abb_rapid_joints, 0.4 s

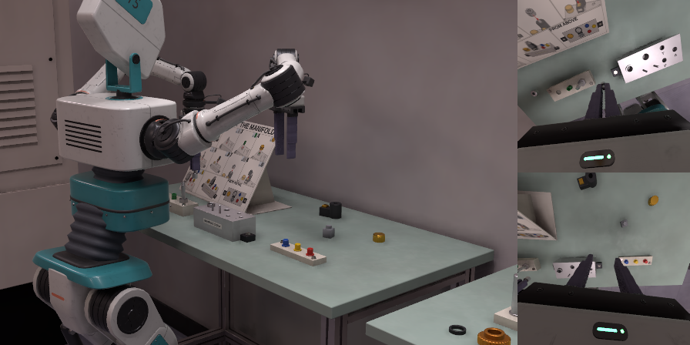R joints 143 55 -123 105 -60 96 -119, 401 -294 1064, 0 0 -100, -30 -95 0, 52. L joints 124 16 -103 110 120 -78 64, 336 17 989, 0 1 -100, -39 -92 -1, 7. Torso joints 311. Base. Camera -1121 -1632 1462, 71 67 -22, 69 -73 0
T_ROB_R: MoveAbsJ [143.2,55.0,-122.6,105.5,-59.6,95.7,-118.8], vmax, fine, tool0;
T_ROB_R: g_MoveTo 52.2;
T_ROB_L: MoveAbsJ [124.2,16.1,-102.8,110.2,120.5,-78.0,64.2], vmax, fine, tool0;
T_ROB_L: g_MoveTo 6.6;
Set_torso [311.3];
Set_base [0.0,0.0,0.0];

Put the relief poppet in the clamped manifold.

T_ROB_R: MoveAbsJ [143.2,54.9,-122.5,105.3,-59.5,95.8,-118.8], vmax, fine, tool0;
T_ROB_L: MoveAbsJ [122.5,1.8,-101.8,101.2,120.8,-75.1,69.1], vmax, fine, tool0;
T_ROB_L: g_MoveTo 0.0;
Set_base [-0.1,0.1,0.0];
